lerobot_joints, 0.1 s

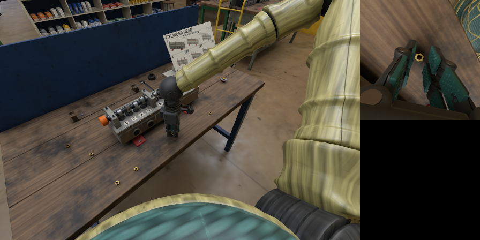R joints 133 41 39 132 -78 -55 17, 540 -170 31, 1 0 -100, -84 55 0, 22. Torso joints 582. Base. Camera 124 -31 571, 63 -26 -73, -38 -92 0
{"j1.pos": 132.8, "j2.pos": 40.7, "j3.pos": 38.7, "j4.pos": 132.5, "j5.pos": -77.8, "j6.pos": -55.3, "j7.pos": 16.7, "grip.pos": 19, "t1.pos": 582.4, "forward.pos": 0.0, "left.pos": 0.0, "turn_left.pos": 0.0}

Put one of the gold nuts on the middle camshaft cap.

{"j1.pos": 132.0, "j2.pos": 40.3, "j3.pos": 38.1, "j4.pos": 132.3, "j5.pos": -79.0, "j6.pos": -54.3, "j7.pos": 17.6, "grip.pos": 19, "t1.pos": 582.4, "forward.pos": -0.1, "left.pos": 0.0, "turn_left.pos": 0.0}
